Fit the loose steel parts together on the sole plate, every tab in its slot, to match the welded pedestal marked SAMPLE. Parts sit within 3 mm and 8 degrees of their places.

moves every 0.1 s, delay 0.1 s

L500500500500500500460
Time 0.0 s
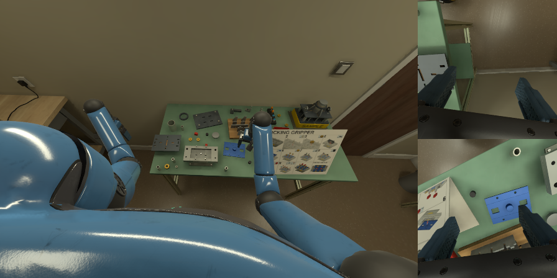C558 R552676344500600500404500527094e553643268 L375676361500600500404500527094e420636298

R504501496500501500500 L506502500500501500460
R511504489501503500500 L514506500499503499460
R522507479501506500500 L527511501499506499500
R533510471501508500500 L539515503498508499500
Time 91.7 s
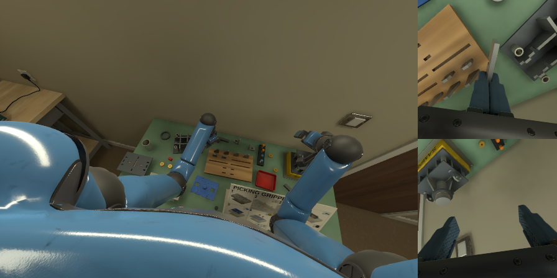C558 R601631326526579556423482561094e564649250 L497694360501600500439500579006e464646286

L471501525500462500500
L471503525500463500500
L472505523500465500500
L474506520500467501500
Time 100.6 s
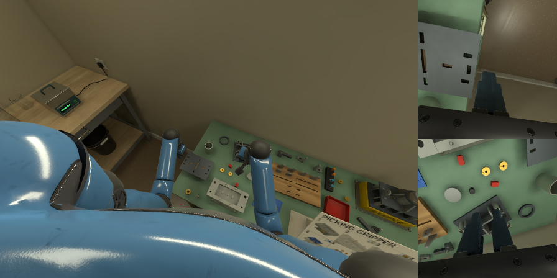C558 R539677323496598521414486548014e552651239 L455708346503600499409503542000e450651267

R453537499492496500500
R453536499493496500500
R454535500493497499500
R460532500494497499500
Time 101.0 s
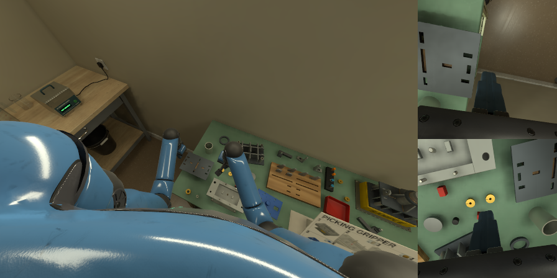C558 R518693323496600508411493544000e548650244 L455708346503600499409503542000e450651267

R469527501496498500500
R482521501
R493516501
R499508500
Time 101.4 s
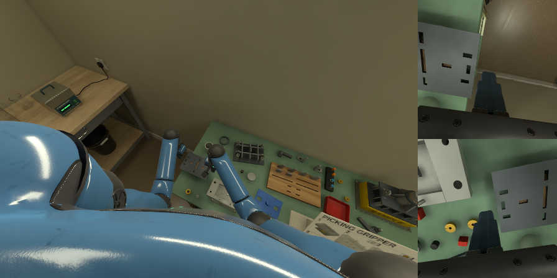C558 R505707323497600501409497542000e542648250 L455708346503600499409503542000e450651267

R500502500500499500500
hold
R500499500500500500500
R500499500
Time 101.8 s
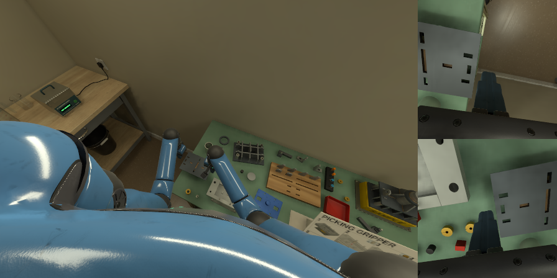C558 R504708323497600501409497541000e542648251 L455708346503600499409503542000e450651267

R500500500
R500504500 L501503499
R500510500 L503509499
R500516500 L503516498
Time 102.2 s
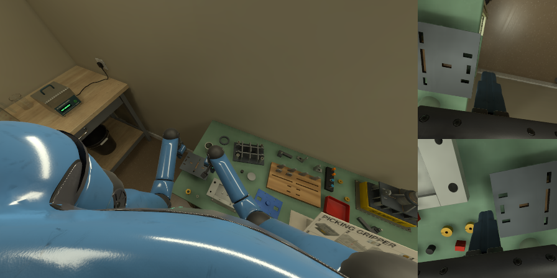C558 R504709323497600501409497542000e542648251 L455709346503600499409503542000e450651267

R501520500 L502520499
R501520501 L501519499
R500515501 L501515500
R498509501 L502509499
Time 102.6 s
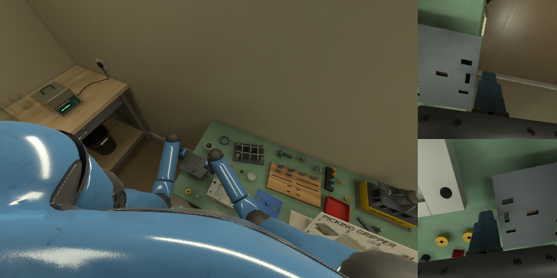C558 R505717323497600501409497542000e542648252 L456717345503600498409503542000e450651267

R496503501 L504503498
R495500502 L505500497
R495499502 L505500497
R495500502 L504500498
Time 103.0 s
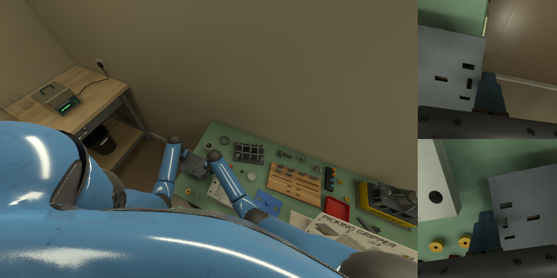C558 R503719324497600501409497542000e541648253 L457719345503600499409503542000e450652266

R495500502 L504500498
R494495502 L505495498
R494487502 L505487497
R495479504 L506481498
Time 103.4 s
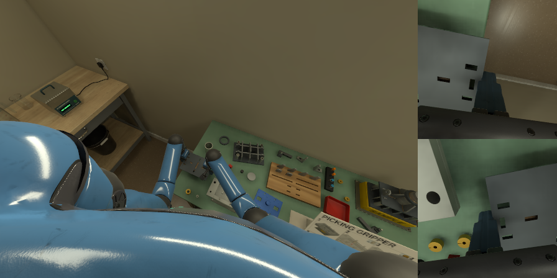C558 R503719323498600500409498542000e540647253 L458718344502600499409502542000e451652265

R498477505 L509479499
R507478509501498502500 L517480502500499498500
R519480515501497502500 L529483505499497498500
R529481519501497502500 L538484508499497498500
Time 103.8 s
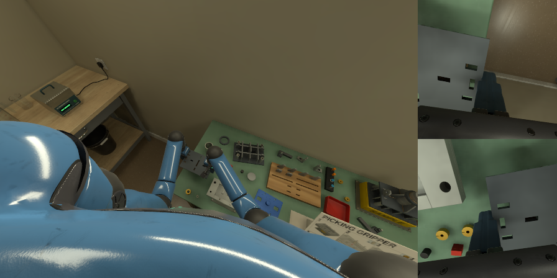C558 R506712325499600500409499541000e542648253 L461711345502600499409502541000e451652266

R534482520501497502500 L543485510500497499500
R536483520501496502500 L546485509500497499500
R537484519502495502500 L546486508500497498500
R538485518502495502500 L547487506499496497500
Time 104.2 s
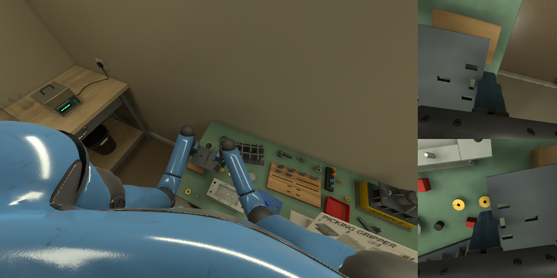C558 R522706331498600500407498537000e545647254 L476705349501600499407501536000e454650273

R538487517501496502500 L547488505499496497500
R538489516501496501500 L547489506500496498500
R539490516501495501500 L548491506500496498500
R539491516501495502500 L549492506500497498500
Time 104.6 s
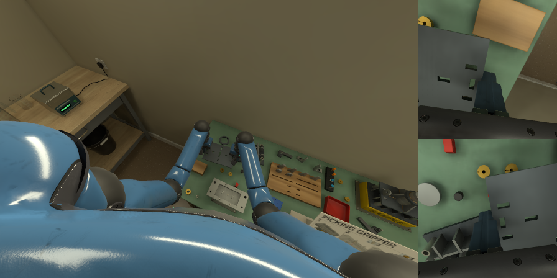C558 R543702339498600500405498530000e552646260 L496701354501600499404501529000e463647283

R539493516501496502500 L549493506500497498500
R539495516501496501500 L550495506500496498500
R539496516501495501500 L549496506501496497500
R538497516501495501500 L549496507501497497500
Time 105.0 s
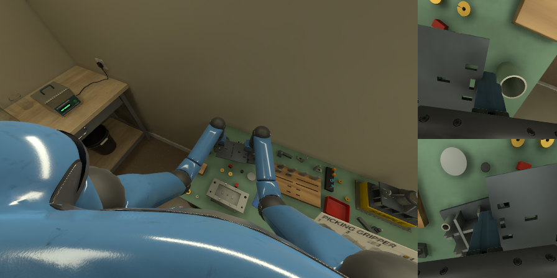C558 R560700344497600500403498525000e556644264 L512700356501600498403501524000e470644289

R538499515501496501500 L549498508500497498500
R537501516501497502500 L548499508500497498500
R534502516501497502500 L545500508501497497500
R526503513501497501500 L538501507501498497500
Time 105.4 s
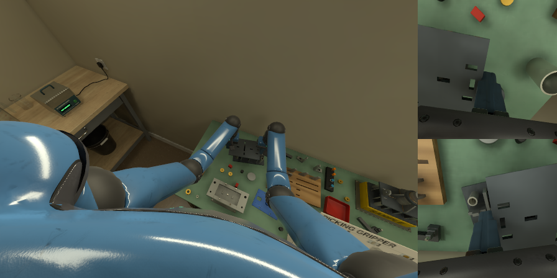C558 R579702351497600500402497519000e563639272 L530702360501600499402501519000e481636297

R515504509 L527502505500499498500
R505507505501499501500 L517504503
R497510502501499501500 L510508500
R494508501 L506507499501500497500
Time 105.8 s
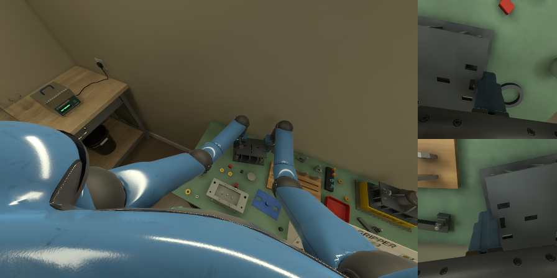C558 R589705354497600500401497517000e568635278 L540705362501600498401501516000e489628303

hold
hold
hold
hold
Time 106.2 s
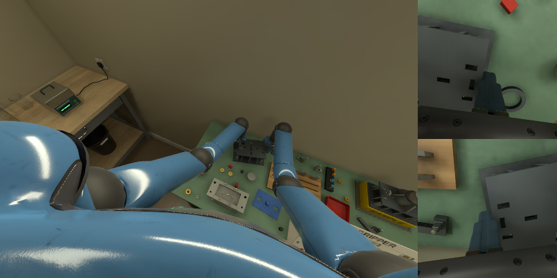C558 R589708354497600500401498517000e568635279 L540708362502600499401502516000e490628304

R494500501501500502500 L507497500501500499500
R494502501502500502500 L506498500502500499500
R494502501 L506498500
R494501500501499502500 L506498500
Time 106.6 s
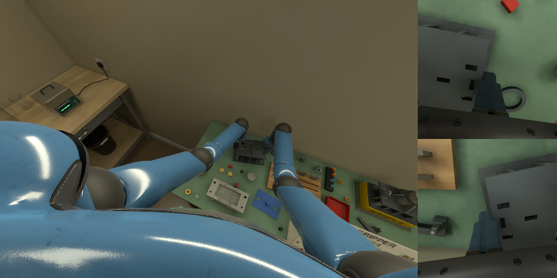C558 R589709355497600501401497517000e568635278 L540709362501600500401501516000e490627304

R495499501 L507497500
R496498501 L508496499
L509495499
R496498500
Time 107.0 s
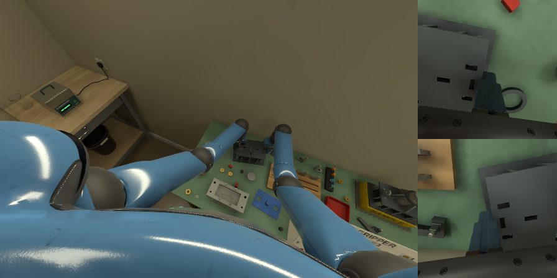C558 R589710355497600501401496516000e569635279 L541710362501600500401501516000e491627304

R495499500 L507496500
R494499500 L507498499
R493500500 L506498499
R493500500 L506498499
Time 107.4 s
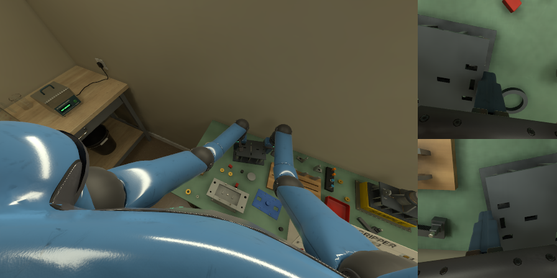C558 R590711355497600501401496516000e569635279 L541711362501600500401501516000e491626304

R493499500
hold
L506495500
hold
hold
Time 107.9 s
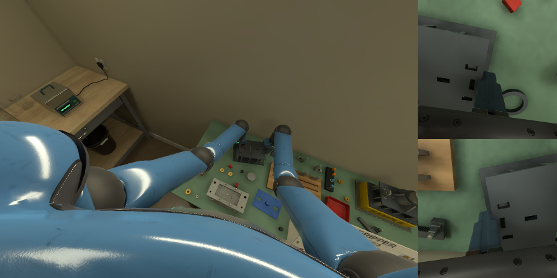C558 R589712354497600501401497516000e569635279 L540712362501600500401501516000e491626304

R494499500 L507496499
R494500500 L507497499
R494499501 L507497500
R494498502 L507496501
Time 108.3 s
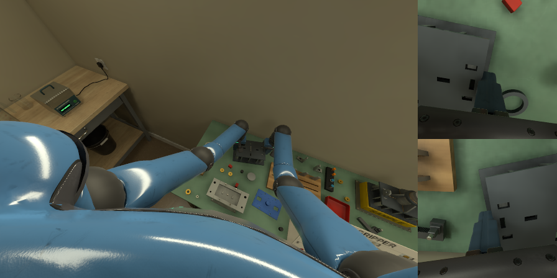C558 R589712354497600501401497516000e569635279 L540712362501600500401501516000e491626304

R494498502
R494498502 L507495501
R494499501 L507496501
R494499501 L507497500
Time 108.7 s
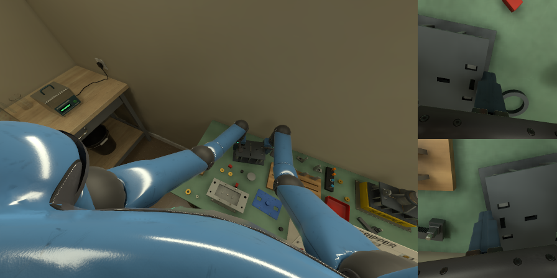C558 R589713355497600501401497516000e569634280 L540713362500600500401500516000e491625305

R494500500 L507498500
R494501500 L507499499
R494501500 L507498499
R494500501 L507497500
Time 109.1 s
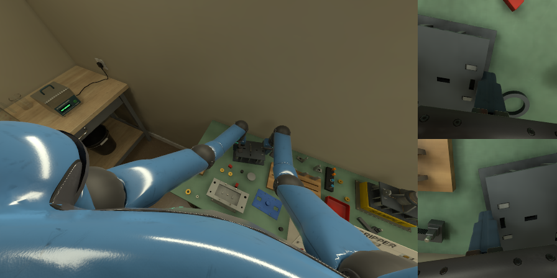C558 R589714355497600501401497516000e569634280 L540714362501600500401500516000e492625306

L507498500
hold
hold
R497500500 L504498500
